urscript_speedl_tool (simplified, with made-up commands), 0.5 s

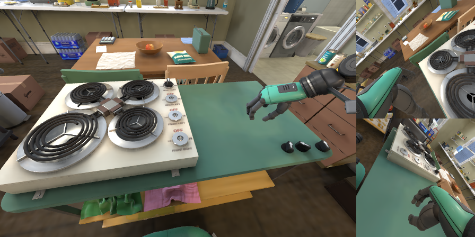R 294 308 308, 1 99 10, -96 -2 29, 28, tips 15 26 124, 24 68 125, 7 69 126, -10 40 66, -21 39 59. L -444 169 253, 0 100 0, 17 0 -99, 96, tips 15 12 123, 21 -106 124, 4 -106 125, -13 -107 122, -28 -104 102. Base. Head -10 33. Camera 1193, 3 73 68, 100 -4 0

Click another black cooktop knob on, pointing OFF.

right: speedl(in_tool([0.058, -0.206, 0.040, 0.04, 0.12, 0.27]), a=5)
right: rq_move(181)
right: set_thumb([0.000, 0.000, 0.000])
right: set_index([0.000, 0.000, 0.000])
right: set_middle([0.000, 0.000, 0.000])
right: set_ring([0.000, 0.000, 0.000])
right: set_little([0.000, 0.000, 0.000])
left: speedl(in_tool([0.000, 0.000, 0.000, 0.00, 0.00, 0.00]), a=5)
left: rq_move(0)
left: set_thumb([0.000, 0.000, 0.000])
left: set_index([0.000, 0.000, 0.000])
left: set_middle([0.000, 0.000, 0.000])
left: set_ring([0.000, 0.000, 0.000])
left: set_little([0.000, 0.000, 0.000])
set_base([0.000, 0.000, 0.000])
set_head([0.00, 0.00])
